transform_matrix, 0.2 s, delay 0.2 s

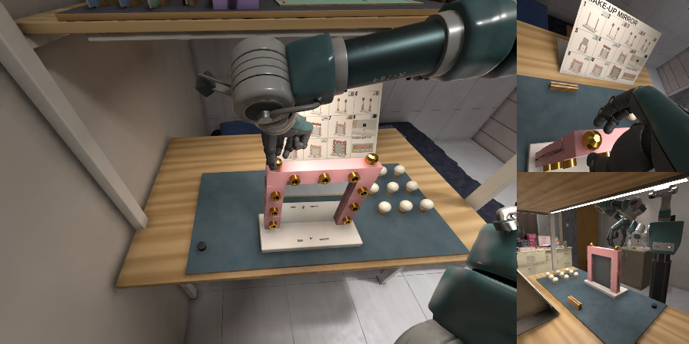R 440 -165 300, -1 1 -100, 69 -73 -1, 32, tips 13 23 124, 24 70 126, 6 69 125, -10 40 60, -21 39 55. Base. Head -17 45. Camera 130 -27 592, 68 -21 -71, -29 -96 0
matrix: 0.725 0.689 -0.005 0.440 0.689 -0.725 0.005 -0.165 0.000 -0.007 -1.000 0.300; gripper: 0.032; thumb: 0.013 0.023 0.124; index: 0.024 0.070 0.126; middle: 0.006 0.069 0.125; ring: -0.010 0.040 0.060; little: -0.021 0.039 0.055
base: 0.000 0.000 0.000
head: -0.299 0.780

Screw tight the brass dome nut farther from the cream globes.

matrix: -0.090 0.996 -0.001 0.439 0.996 0.090 0.002 -0.168 0.002 -0.001 -1.000 0.295; thumb: 0.015 0.023 0.125; middle: 0.006 0.070 0.126; ring: -0.010 0.040 0.064; little: -0.021 0.039 0.058
